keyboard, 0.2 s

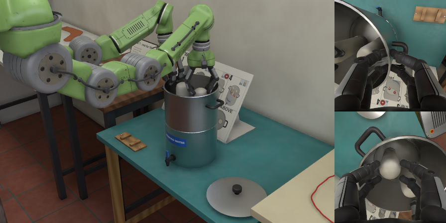R 100 588 1255, -1 100 0, -100 -1 -9, 37, tips 19 -26 146, 18 27 147, -18 27 146, -18 -27 147. L 0 597 1355, 12 99 -12, -69 17 70, 0, tips 18 5 145, 18 -6 146, -18 -6 146, -18 5 145. Base. Camera 886, -1 47 88, 100 3 0

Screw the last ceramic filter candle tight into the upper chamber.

R> d1 q24 x1 L> thumb 0 1 1
